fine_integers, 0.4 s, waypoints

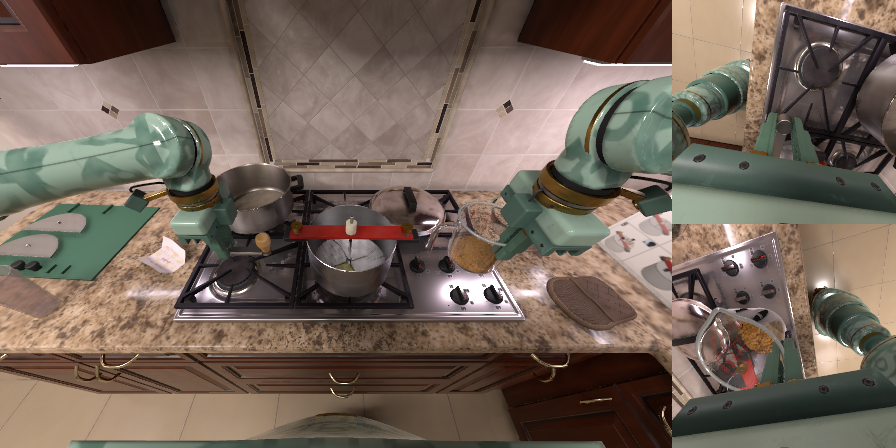R 342 -276 303, 10 0 -99, -99 -1 -10, 4. L 397 221 244, 0 1 -100, 100 -1 0, 21. Base. Head 0 45. Camera 113 -1 593, 71 0 -71, 0 -100 0
34235,-27575,30290,-21749,21629,-1068,370,39694,22095,24439,-22261,-22080,-46,2097,0,0,0,12,7845

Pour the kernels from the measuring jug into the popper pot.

34213,-27491,30508,-21698,21575,-1169,1,39654,22167,24467,-22276,-22094,-29,0,-87,-3492,0,15,7845
